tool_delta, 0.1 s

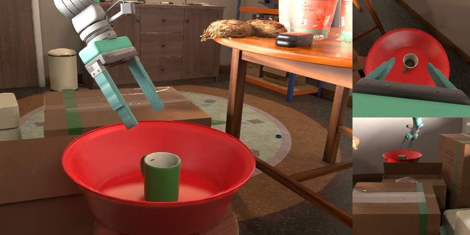R -57 233 709, 53 82 -22, -38 0 -93, 114. Camera 880, 1 32 95, 100 -4 0

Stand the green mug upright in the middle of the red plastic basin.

R508500481500499500500
